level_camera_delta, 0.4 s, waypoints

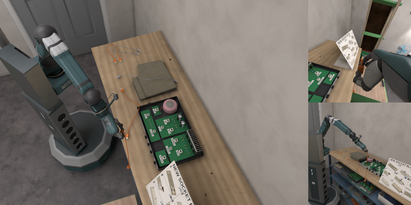R -150 1102 552, 47 88 7, 17 -1 -99, 0, tips 18 36 107, 20 57 108, 6 45 63. Base. Camera 1410, 0 83 55, 100 0 0

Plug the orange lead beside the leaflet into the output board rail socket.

R513480485495487512500t502518489i502483488m500500500 B500500500
